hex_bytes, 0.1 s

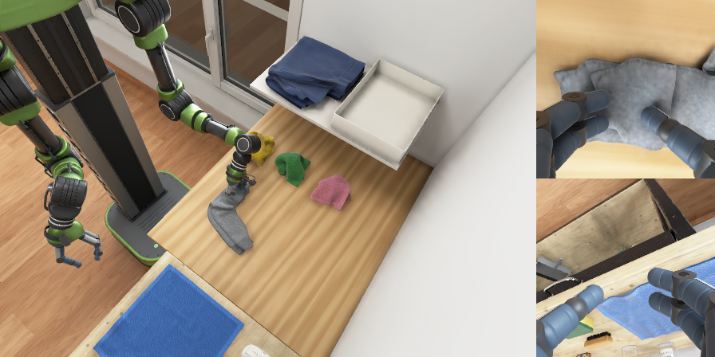R -486 1010 318, 24 91 -34, 86 -4 51, 37, tips 0 -27 146, 12 27 146, -12 27 146. L -67 1211 676, -2 100 -4, -58 -4 -82, 26, tips 0 22 145, 12 -21 146, -12 -21 146. Base. Camera 1241, 4 85 52, 100 -5 0

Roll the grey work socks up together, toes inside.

800800800800800800B498008008008008008008008008007FB7FA81C800800800C28800800800800800800800800800800800800
